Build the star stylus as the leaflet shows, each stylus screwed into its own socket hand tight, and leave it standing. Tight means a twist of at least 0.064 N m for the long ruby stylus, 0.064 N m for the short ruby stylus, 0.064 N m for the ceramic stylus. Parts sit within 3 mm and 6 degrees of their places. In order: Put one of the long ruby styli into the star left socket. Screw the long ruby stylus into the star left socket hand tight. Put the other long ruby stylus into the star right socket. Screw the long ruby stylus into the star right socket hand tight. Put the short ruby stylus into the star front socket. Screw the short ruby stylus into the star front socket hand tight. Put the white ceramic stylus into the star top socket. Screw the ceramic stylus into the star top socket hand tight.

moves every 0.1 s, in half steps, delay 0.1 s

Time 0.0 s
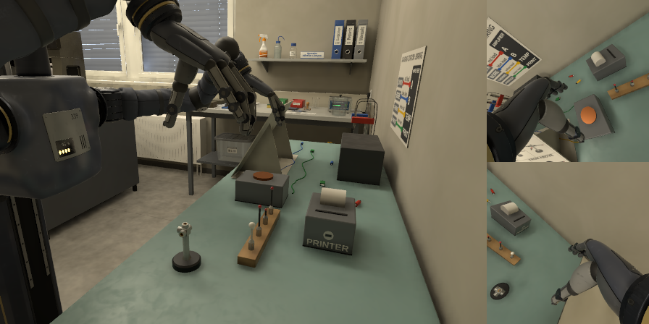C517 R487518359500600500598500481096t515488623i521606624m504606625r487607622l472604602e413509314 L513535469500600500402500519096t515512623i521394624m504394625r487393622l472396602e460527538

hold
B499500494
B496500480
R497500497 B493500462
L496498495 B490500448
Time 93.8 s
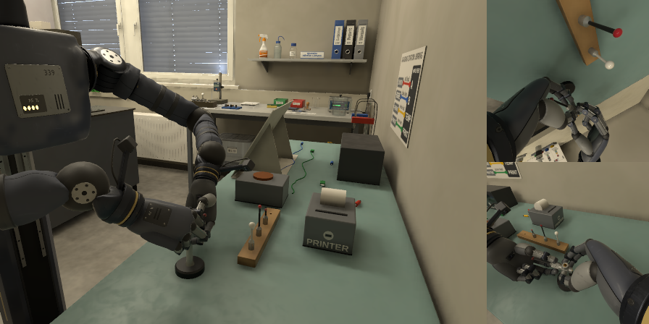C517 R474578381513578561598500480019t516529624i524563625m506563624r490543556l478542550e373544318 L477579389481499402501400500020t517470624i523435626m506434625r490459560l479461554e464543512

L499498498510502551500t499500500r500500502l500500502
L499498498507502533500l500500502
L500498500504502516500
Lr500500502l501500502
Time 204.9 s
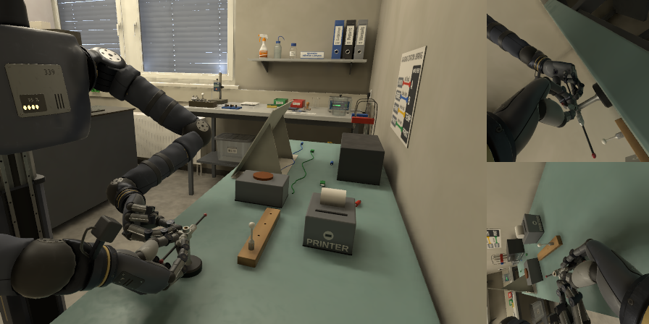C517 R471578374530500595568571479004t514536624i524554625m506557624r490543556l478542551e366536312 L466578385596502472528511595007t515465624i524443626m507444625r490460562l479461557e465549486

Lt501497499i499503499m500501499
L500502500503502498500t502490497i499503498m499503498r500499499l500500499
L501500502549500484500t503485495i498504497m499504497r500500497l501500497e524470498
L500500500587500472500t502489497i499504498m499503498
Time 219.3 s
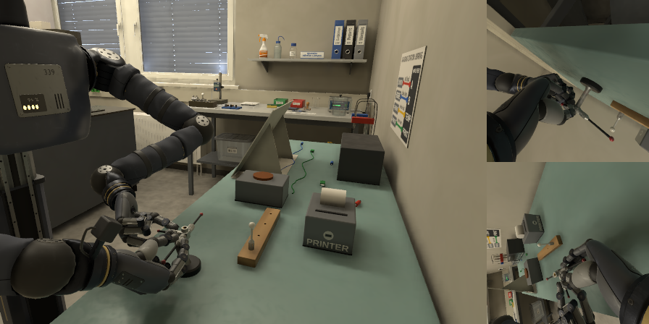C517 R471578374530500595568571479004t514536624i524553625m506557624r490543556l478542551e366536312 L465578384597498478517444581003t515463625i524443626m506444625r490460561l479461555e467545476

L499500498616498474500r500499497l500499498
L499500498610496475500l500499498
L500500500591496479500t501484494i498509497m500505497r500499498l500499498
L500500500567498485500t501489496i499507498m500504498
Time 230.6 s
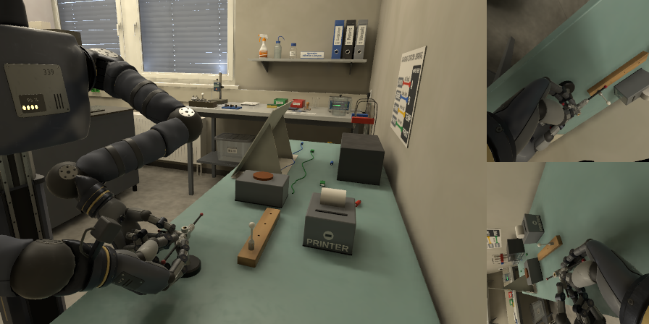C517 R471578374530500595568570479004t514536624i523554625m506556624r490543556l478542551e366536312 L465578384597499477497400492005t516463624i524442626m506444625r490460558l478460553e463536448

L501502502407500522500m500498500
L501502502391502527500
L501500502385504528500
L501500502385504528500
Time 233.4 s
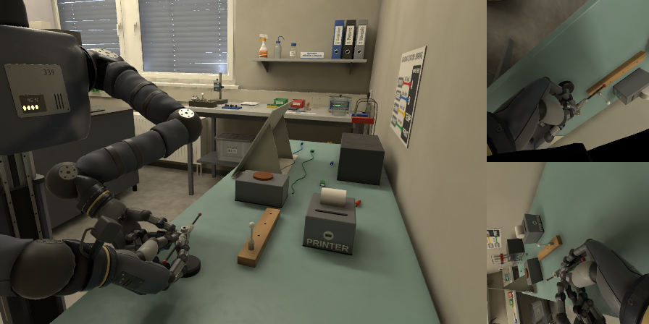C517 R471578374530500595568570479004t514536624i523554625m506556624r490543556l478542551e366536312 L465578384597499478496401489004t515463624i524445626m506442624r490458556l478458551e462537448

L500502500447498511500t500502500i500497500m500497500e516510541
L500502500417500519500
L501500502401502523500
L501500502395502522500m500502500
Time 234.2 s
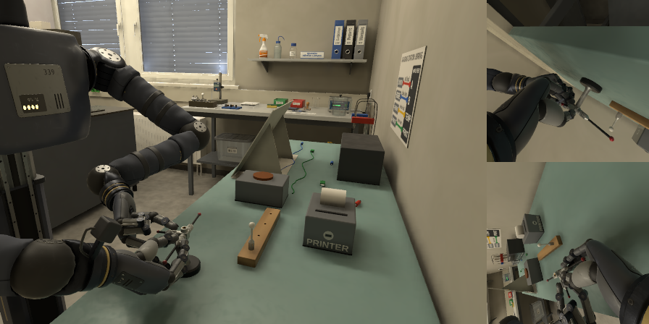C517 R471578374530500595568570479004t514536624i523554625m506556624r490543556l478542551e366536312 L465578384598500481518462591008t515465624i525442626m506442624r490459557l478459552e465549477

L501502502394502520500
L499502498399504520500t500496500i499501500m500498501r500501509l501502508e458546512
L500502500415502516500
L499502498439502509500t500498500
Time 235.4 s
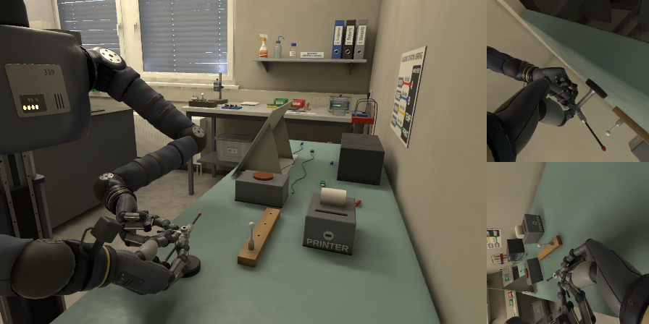C517 R471578374530500595568570479004t514536624i523554625m506556624r490543556l478542551e366536312 L465579384598498480518466592005t515463624i524443625m506443624r490460561l479460556e462553482

L499500498615498477500t501488496m500504498l500499498e513450401
L499500498611496477500t501487496i498507498r500499497l500499498
L500500500594498480500i498507497l500499498
L500500500568498487500t501491497i499505498m500503499r500500499
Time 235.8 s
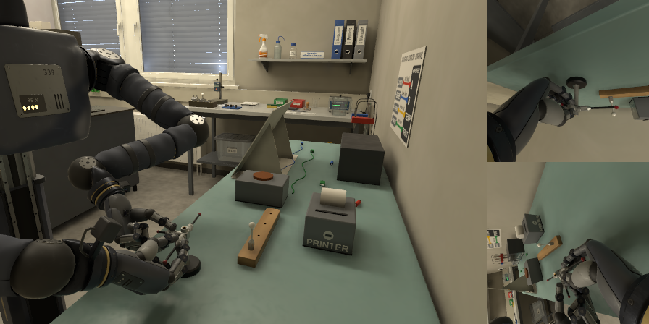C517 R471578374530500595568570479004t514537624i523554625m506556624r490543556l478542551e366536312 L465578384598498479505407535004t515463624i524443626m506444624r490459558l478459553e466543462

Lt500497499i500502500m500501500r500501501l500500501
L500502500490498503500t500501500i500499500m500499500
L501502502443498513500t500502500i500498500m500498500
L501502502409500521500
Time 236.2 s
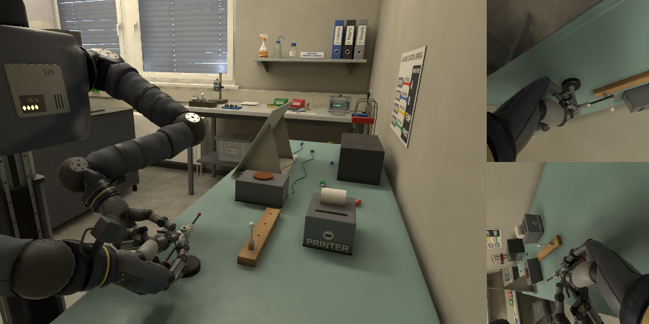C517 R471578374530500595568570479004t514537624i523554625m506557624r490543556l478542551e366536312 L465578384598499479504403525007t515464624i524442626m506443624r490460558l478459553e464540456

L501500502392502524500e506538600
L501500502385502523500
L501502502383502524500e477552591
L501502502385502523500
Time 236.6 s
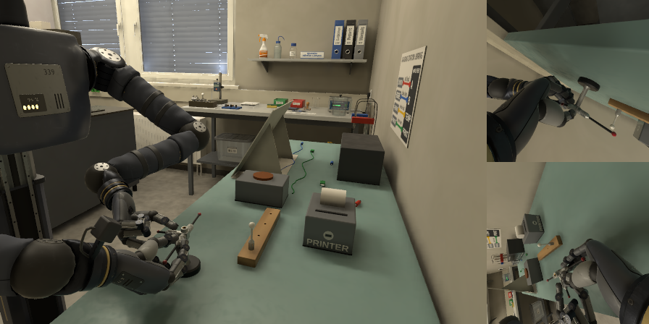C517 R471578374530500595568570479004t514537624i523554625m506557624r490543556l478542551e366536312 L465578384598499481517454587009t515465624i524441626m506441624r490460558l478459553e464549475

L500502500385504523500m500501500e458554544
L499504498391504522500t500496501i499502500m500503501r500500508l501502506
L499502498409504517500m500499501e460540495
L499502498432502513500t500497500
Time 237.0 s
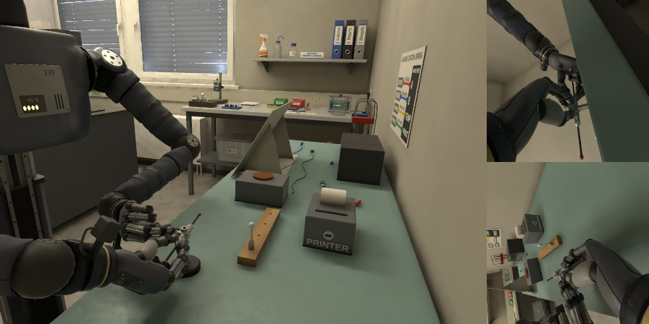C517 R471578374530500595568570479004t514537624i523554625m506557624r490543556l478542551e366536312 L465579384598500480519536592007t515464625i524441626m506442625r490461562l479460556e456561486

Lt501495498i500504499m500502499r500499501
L500500500508500498500t502490496i499506498m500505498r500500498l500500498
L503498501555498488500t502488495i499507497m500506497r500500497e526476513
L502498499591498479500t502491497i499505498m500503499r500500497l501500497
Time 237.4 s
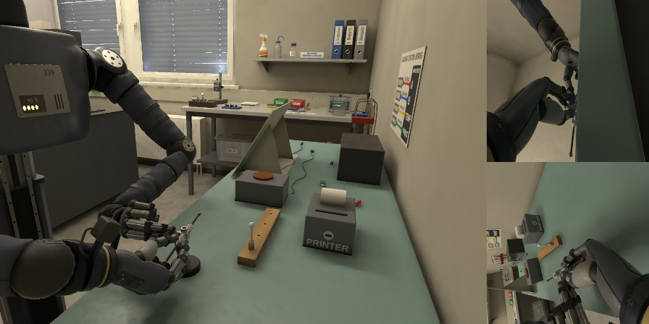C517 R471578374530500595568570479004t514537624i523554625m506557624r490543556l478542551e366536312 L465579384598499480518546587005t515463624i524442626m506443625r490460565l479461558e452564484

L500498500605500475500t501489496i499507498m500504499r500500497l501499497e544454496
L500498500608500476500t501487496i499508498m500505499r500500497
L500500500613498476500t501485495i498509497m500505498r500500497l500500498e537448443
L499502498615498477500t499486495r500500497l500500498
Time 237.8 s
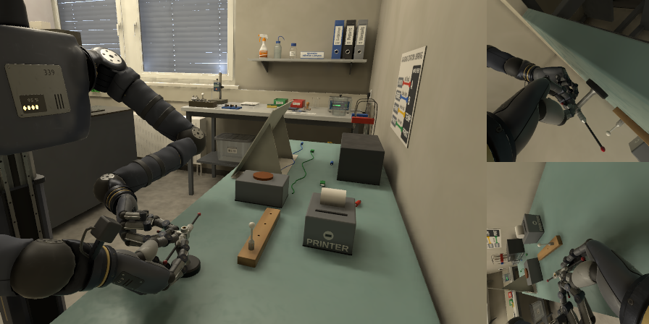C517 R471578374530500595568570479004t514537624i523554625m506557624r490543556l478542551e366536312 L465578384598498480518468593003t517462624i525442626m506445625r490460561l479460555e461555483

L499502498615498477500i497510496l500500498e516450402
L500502500613498476500t496487495m500502499r500499497l500499498
L500504500595498481500
L498504501573498487500t493488495m500499500l500499499
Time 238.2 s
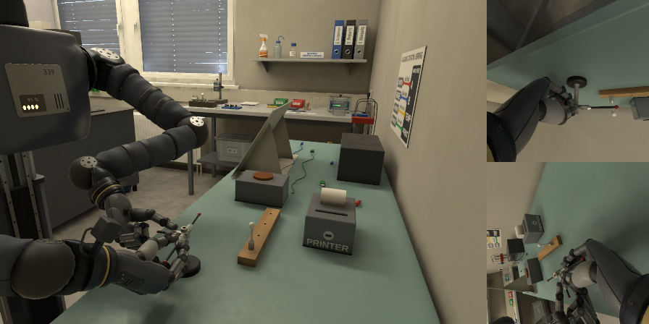C517 R471578374530500595568571479004t514537624i523554625m506557624r490543556l478542551e366536312 L465578384598497479505407537001t520460624i524442626m506448623r491460558l479460552e465544463

L499502503540498494500t492488495i498511496m501497501r499499499l500499499
L499502503513498499500
Lt490489495r499499499l500499499
hold
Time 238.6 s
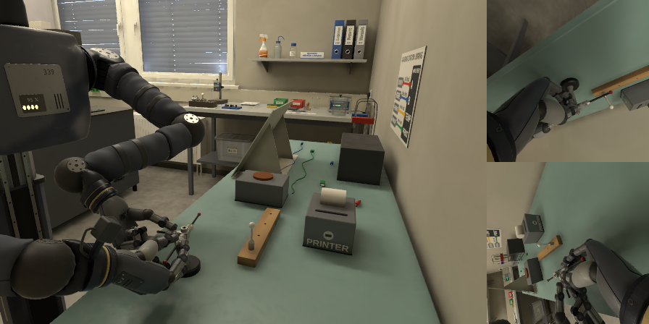C517 R471578374530500595568571479004t514537624i523554625m506557624r490543556l478542551e366536312 L465578383598499479501401512000t521460623i524441626m506449623r490459557l478459551e463541454

L500500500500500500500
Lt489489496r500498499
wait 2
L501504502t491491496i498510496
L499504503t496496499i499504499m500499501
L499504503498498501500t500501500i500499500m500499500r500501500
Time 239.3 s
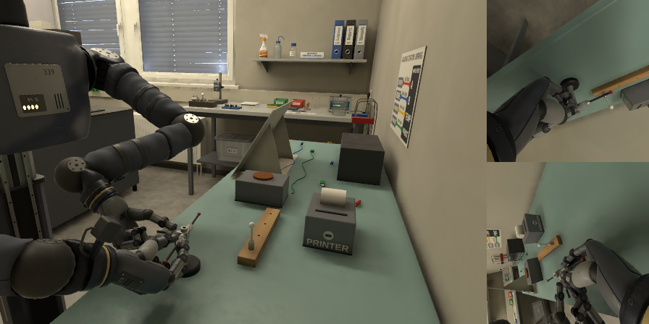C517 R471578374530500595568570479004t514537624i523554625m506557624r490543556l478542551e366536312 L465578383598499479501401512000t521460624i524441626m506448623r490457555l478458551e463541454

L499504503494498501500t500502500i500498500m500498500
L499504503478500506500t499503500i500497500m500496500
L500504504456502511500t499504500i500496500m500494501
L502502503426500516500t496506500i500496500m500490501r500502502l500501503
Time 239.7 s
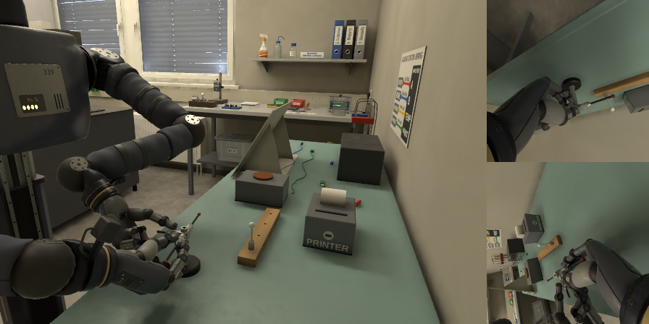C517 R471578374530500595568571479004t514537624i523554625m506557624r490543556l478542551e366536312 L464578383598499480504403525006t522464624i524438626m506446623r490458556l478458551e464542456

L502502503402500521500t495506500m501489502r500501506
L501502502391502522500t495505500i500500499m501491501r500501505l501502506e497542600
L500500500389502523500m501497501l500501503
L500500500389504523500t498501500m500501500r500499504l500500503e470548578
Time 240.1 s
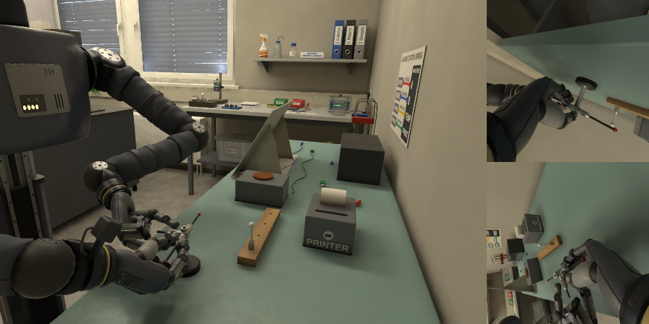C517 R471578374530500595568570479004t514537624i523554625m506557624r490543556l478542551e366536312 L465579384598499481515446582019t517470624i524436625m506434625r490459561l478460555e464549474

L500502500395504522500l500500502
L500502500425504514500
L500502500458502507500r500500502
L499500498480502502500l500500501
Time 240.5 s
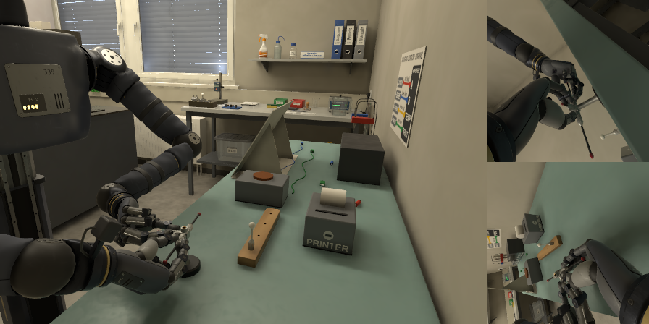C517 R471578374530500595568570479004t514537624i523554625m506557624r490543556l478542551e366536312 L465579384598499480520508598019t515470624i524436625m506436625r490458564l478460558e457559487

L499500498r500501501
Lr500501501
Ll501501501
Lt500497500i500503500m500504500
L502500499499498503500t500496500i500504500
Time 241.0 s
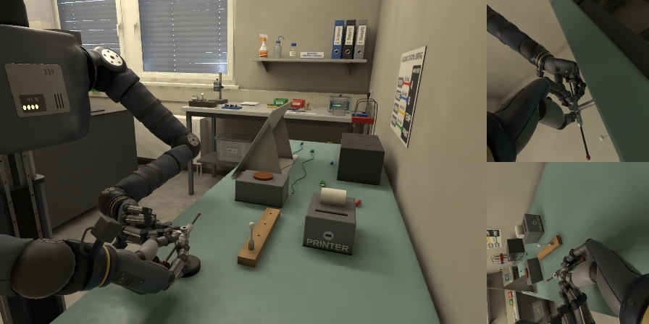C517 R471578374530500595568570479004t514537624i523554625m506557624r490543556l478542551e366536312 L464579384598498479521514597019t515470624i524436625m506436625r490460566l478460559e456560487

L499500498500496504500i500504500m500504500
Lt499496500i500504500m500505500
L499500498503498501500t499496500i500504500
L500500500509500500500i500504500m500505500e509492495
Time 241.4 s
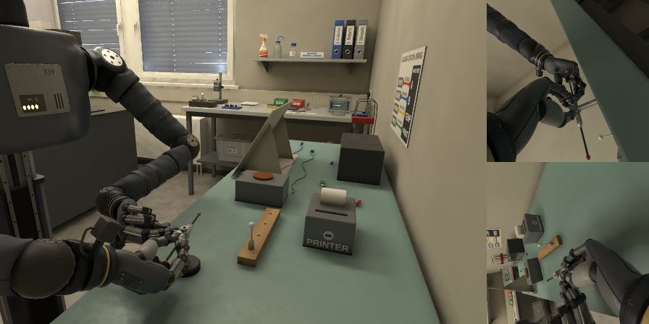C517 R471578374530500595568570479004t514537624i523554625m506557624r490543556l478542551e366536312 L464579384598500481518514597009t515466624i524441625m506442625r490460566l479461559e455561487

L500500500514500497500t500501500i500505500m500505500
L502498499522500494500i500503500m500500499
L502498499529500495500t501491498i499503499m500503498r500500499l500500499
L503500501533500493500t502482494i498505497m499506496r500500497l500500497
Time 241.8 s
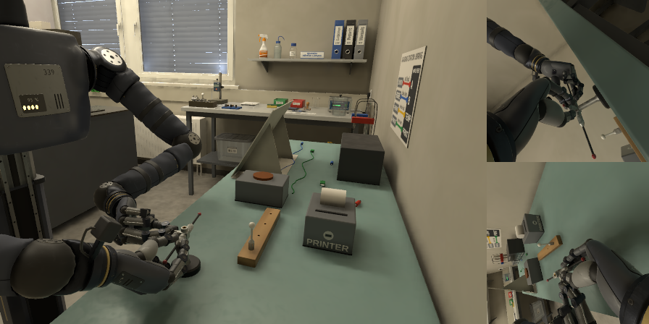C517 R471578374530500595568570479004t514537624i523554625m506557624r490543556l478542551e366536312 L464578384598500481519500598007t515467625i525444626m506445625r490460566l479461559e457559486

L503500501533500493500i498506497l501500497
L500500500531500494500t501485495i498508497r500500497
L499500498532500496500m500505498r500500497l501499498e514482481
L501500497534500495500t500487496i498509497l500500498
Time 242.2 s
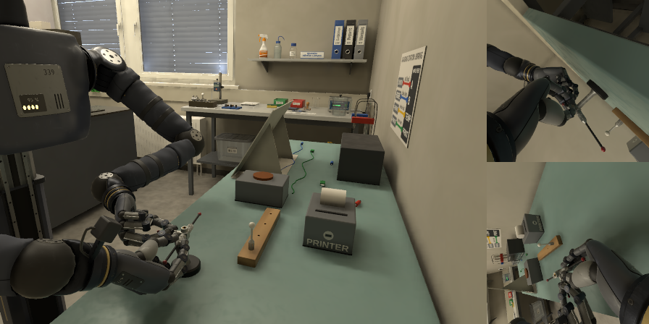C517 R471578374530500595568570479004t514537624i523554625m506557624r490543556l478542551e366536312 L464578384598500481518475595003t516463624i524443625m505446624r490460563l479461556e459557484

L499500498533500493500r500500497l500500498
L500500500533500493500t498486495r500500497l500500498
L502500499531500494500
L502500499531500494500t497487495m500503499r500499497l500499498
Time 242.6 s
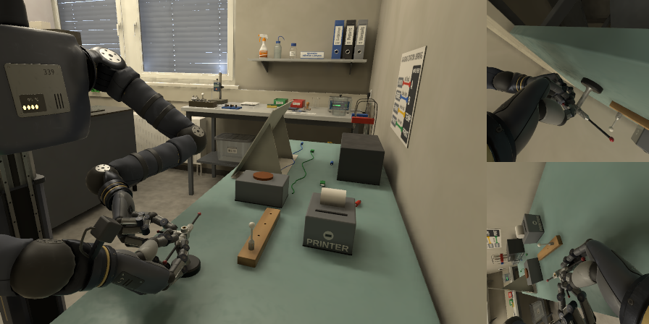C517 R471578374530500595568570479004t514537624i523554625m506557624r490543556l478542551e366536312 L464578384598500481516451586002t517463624i524443626m506447624r490460559l479460554e462553479

L500500500534500495500
L499500498534500495500
L502502499533500493500t495485494i497512495r499499499l500499499e507482467
L502502499533500493500t495483493i497513495m500503498
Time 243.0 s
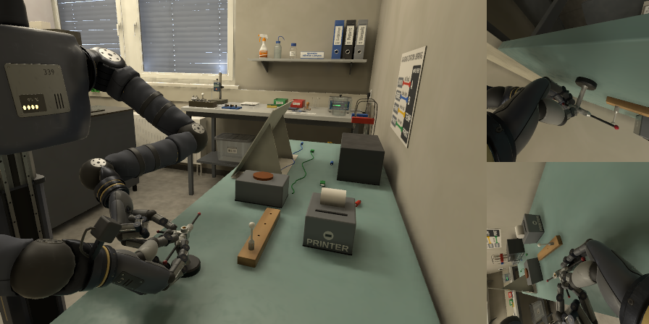C517 R471578374530500595568570479004t514537624i523554625m506557624r490543556l478542551e366536312 L464578384598500481514431571001t519462624i524443626m506448624r490459557l479460552e463550473

L500500500529498495500t495482492r500499499l500499499
L500500500519498496500t494482493r500498499
Li497514494
L500502500t492483493
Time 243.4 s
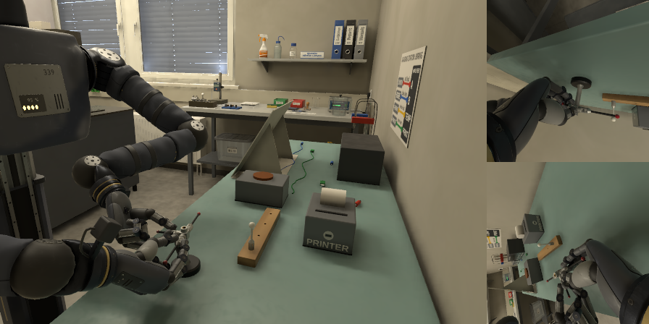C517 R471578374530500595568570479004t514537624i523554625m506557624r490543556l478542551e366536312 L464578384598500482511419558000t519461623i524443626m505449623r490457556l478458551e464547468

hold
Lt495488495i498511496m500501499
Lt498496499i499504499m500501500
L502502499498500501500t500501500i500499500m500499500
Lt500502500i500498500m500497500
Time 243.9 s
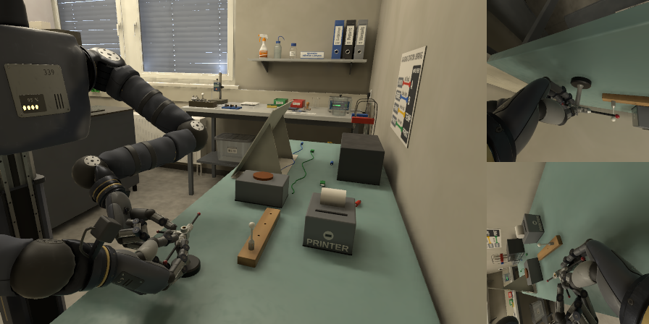C517 R471578374530500595568570479004t514537624i523554625m506557624r490543556l478542551e366536312 L464578384598500482511419558001t520462624i524442626m505449623r490457556l478458551e464547468

L500502500494500501500t499503500i500497500m500495500
L500502500478500506500t499504500i500496500m500494501
L500502500459500509500t497506500i500495500m501489502r500502503l500502504
Rt501514495 L503500501438500512500t496506500i500497500m501489502r500501503l500501503
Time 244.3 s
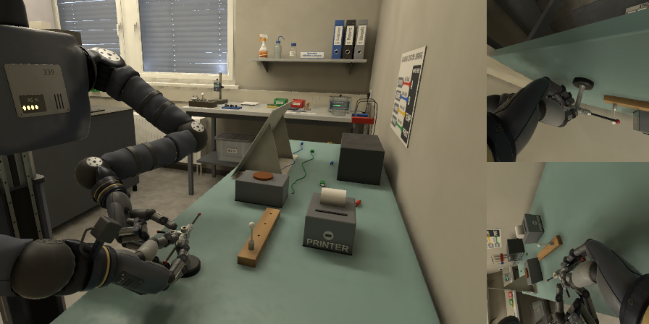C517 R471578374530500595568570479004t514537624i523554625m506557624r490543556l478542551e366536312 L464578384598501482513427568010t520466624i524438626m505444624r490457556l478458551e464549470

L503500501425500514500t496503500m501493501r500502506l501502506e486530561
L501500502421500514500m500498500r500501503l501501504
L500500500419500515500m500501500r500500502l500500503e474536547
L502502499419500515500r500500502l500500502
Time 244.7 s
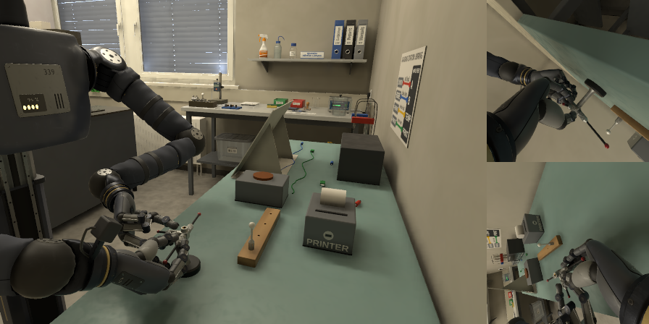C517 R471578374530500595568570479004t514537624i523554625m506557624r490543556l478542551e366536312 L464578384598501482517476596019t515470624i524436626m506436625r490459561l479461557e460555482

L502502499423500513500e468532520
L500502500441502510500r500500502
L499500498462502505500r500500502l501500501
Lr500500502
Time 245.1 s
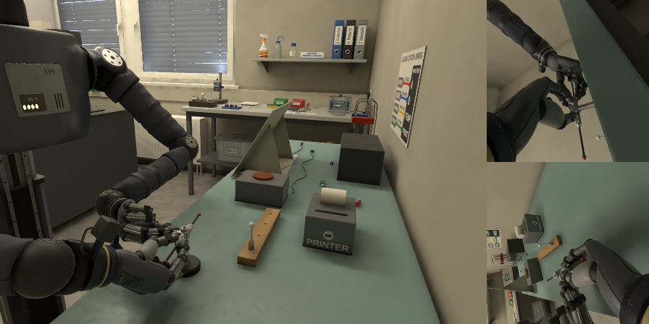C517 R471578374530500595568570479004t514537624i523555625m506557624r490543556l478542551e366536312 L464579384598501481518526595019t515470624i524436626m506436625r490459563l478461558e454562487

L502502499496500500500
L502500499r500501501
L500500500r500501501
L500500500501498502500
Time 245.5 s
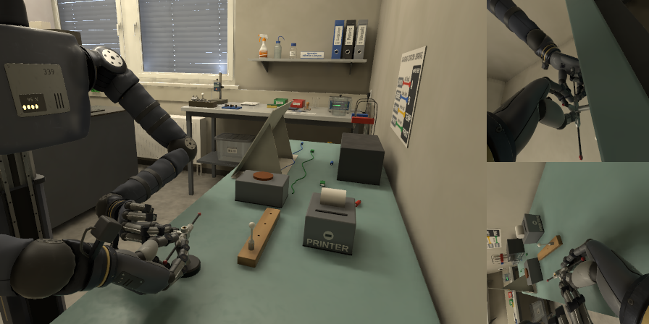C517 R471578374530500595568570479004t514537624i523555625m506557624r490543556l478542551e366536312 L464579384598500481518531593019t515470624i524436626m506436625r490459565l479461559e453563487

L502500499502490508500
L503500496503484514500t500497500i500506499m500504500
L501500497501488511500t500496500
Li500506500m500505500
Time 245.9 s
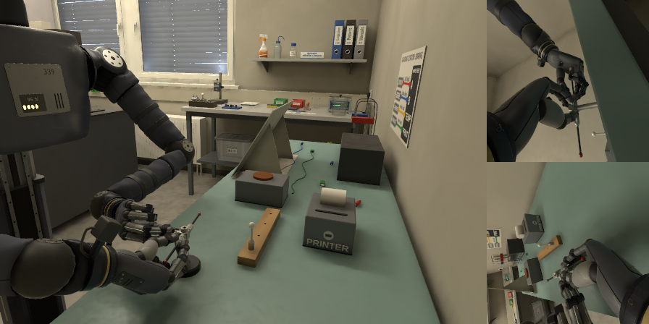C517 R471578374530500595568570479004t514537624i523555625m506557624r490543556l478542551e366536312 L464579384599507489509531595015t515469624i524439625m506438625r490460566l479461559e451565485

Lt500496500i500504500m500505500
Li500504500m500505500
Lt500497500i500502500m500505500
Lt500498499i499502499m500501499
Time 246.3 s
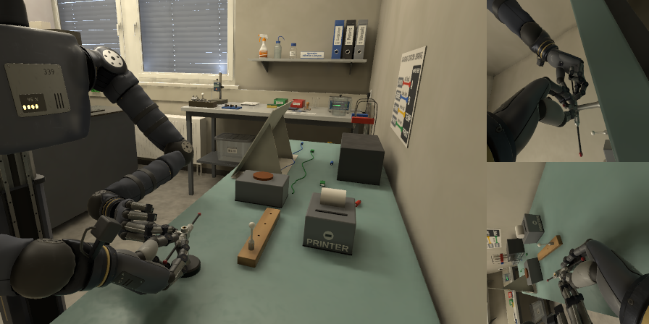C517 R471578374530500595568570479004t514537624i524555625m506557624r490543556l478542551e366536312 L464579384599508489508531595007t515465624i524443626m506444626r490460566l479461559e450565484

Lt501490496i498506497m500504497r500500498l500500499
Lt501485495i498508497m500506496r500500497l500500497
hold
Lr500500497
Lm499507497r500500497l501499498
L502500499503500501500t501486495l501499498
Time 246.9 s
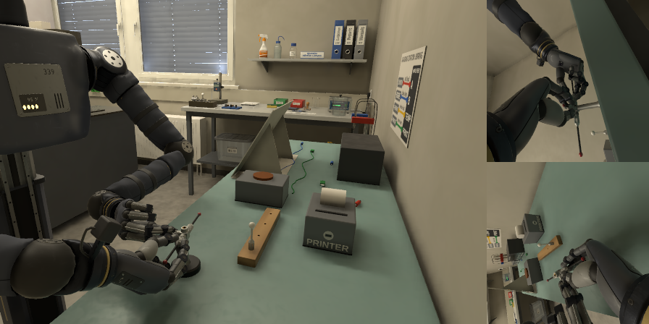C517 R471578374530500595568570479004t514537624i523555625m506557624r490543556l478542551e366536312 L464579384599508489508531595004t515463624i524444625m506444625r490460563l479461556e451565484

L502500499509500500500r500500497l501499498
L502500499515502498500i498508497l500500498
L502500499523502496500t502485495m500507497r500499497l500500498
L500500500530502497500l500500498e516486496
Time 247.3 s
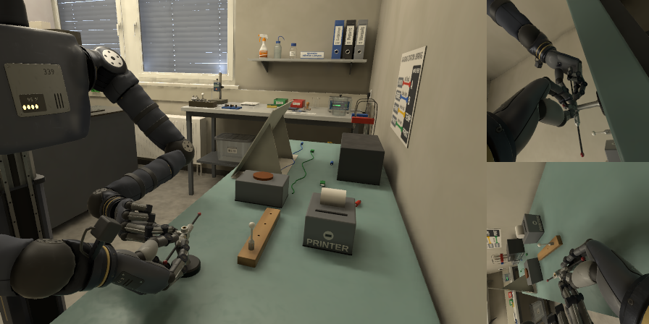C517 R471578374530500595568570479004t514537624i524555625m506557624r490543556l478542551e366536312 L464579384599508489509525597004t515463624i524444625m505444625r490460559l479460554e451564484

L500500500533502498500t501484494l500499498
L502500499532502496500t500484494i498509497r499499499
L502500499532502496500t499484494i498510496
L500502500533502498500t498484494r500499499l500499499
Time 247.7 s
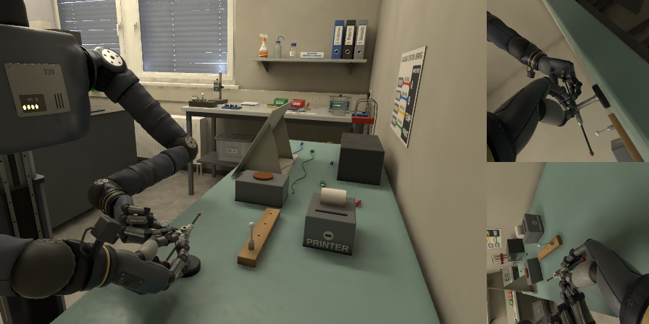C517 R471578374530500595568570479004t514537624i524555625m506557624r490543556l478542551e366536312 L464578384599507489510501599003t518463624i524443626m505445625r490459557l479459552e454562483

L500502500533502498500
L500502500533504498500t497483493i498511496m500506497r500499499e518482483
L502502499533504498500t496483493i498512495r499499499
L500502500533502498500
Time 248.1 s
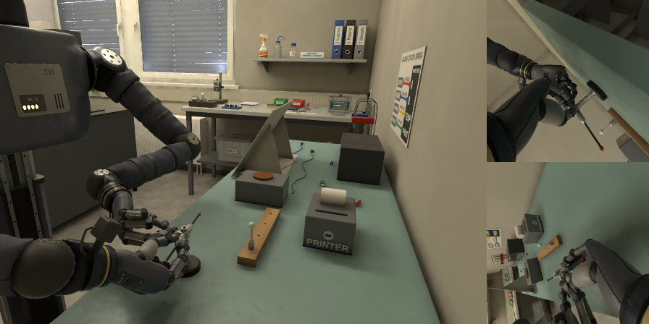C517 R471578374530500595568570479004t514537624i524555625m506557624r490543556l478542551e366536312 L464578384599507489512476596002t519462624i524443626m505447624r490458556l478458551e458558481

L499502498533502498500t495484493m501505497
L501502497535502497500
L500502500535502497500
L500502500533502498500t492485494m500503498
